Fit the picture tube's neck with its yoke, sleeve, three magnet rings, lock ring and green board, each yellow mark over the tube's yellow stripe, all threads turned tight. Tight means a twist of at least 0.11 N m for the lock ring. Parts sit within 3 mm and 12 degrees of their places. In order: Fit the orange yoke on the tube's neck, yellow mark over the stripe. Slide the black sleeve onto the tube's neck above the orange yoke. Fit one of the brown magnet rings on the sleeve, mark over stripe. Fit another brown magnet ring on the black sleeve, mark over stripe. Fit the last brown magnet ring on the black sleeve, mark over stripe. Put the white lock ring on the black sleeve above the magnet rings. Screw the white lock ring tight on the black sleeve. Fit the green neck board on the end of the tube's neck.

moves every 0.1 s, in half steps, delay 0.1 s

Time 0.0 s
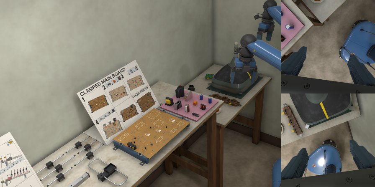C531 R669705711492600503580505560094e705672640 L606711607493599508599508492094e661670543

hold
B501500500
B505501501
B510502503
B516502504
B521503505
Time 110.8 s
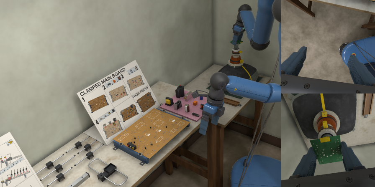C531 R636714744484598515432501426055e644680659 L547715523480598499564514576094e634682530

R498540502
R498540502
hold
hold
R500530500
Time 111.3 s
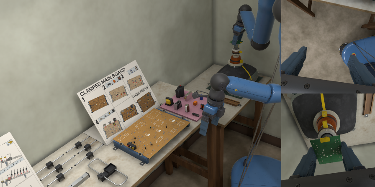C531 R636714744484597516432501426055e644680659 L547716522480598499564514576094e634682530

R500518500 L499496508
R500508500
R502498498
R502496498
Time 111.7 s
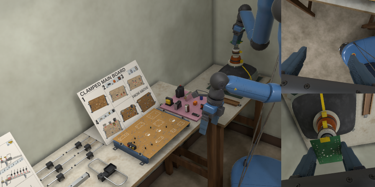C531 R636714744484598514432500426055e644680659 L546715524480598499564514576094e634683530

hold
hold
R502496500500500498513
hold
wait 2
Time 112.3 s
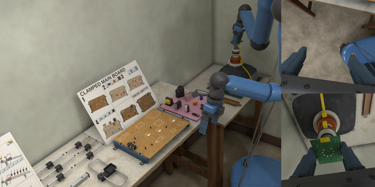C531 R636714744484598514432500426055e644680659 L546715523480598499564514576094e634682530

hold
hold
hold
hold
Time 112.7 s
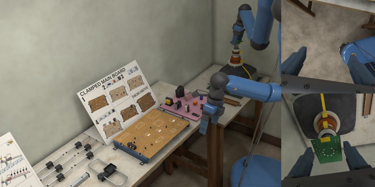C531 R636714744485598514432501426068e644680659 L547715523480598499564514576094e634682530

hold
R502482498
R503466495500500502500
R505460495508500511500
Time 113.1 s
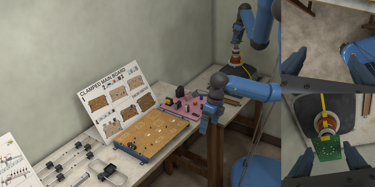C531 R636711743485598514432500426068e644680659 L547715523480598499564514576094e634682530

R509464491517500520500
R520468483527502528500
R530472471532502534500
R541486461529500532500
